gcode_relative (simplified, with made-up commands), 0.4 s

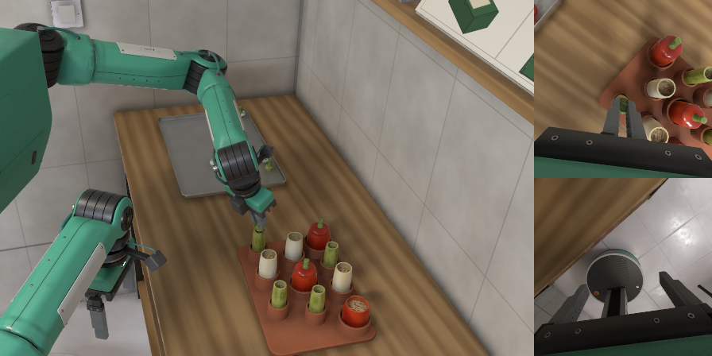R 396 -151 1040, 0 0 -100, 0 -100 0, 110. L 579 228 979, 19 31 -93, 84 -54 -1, 11. Base. Camera 767 -844 1854, -13 81 -57, 98 19 5

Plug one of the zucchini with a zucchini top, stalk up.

T2 G91 G1 X-0.4 Y-0.1 Z-9.2 A0.0 B0.0 C0.0 S7.9
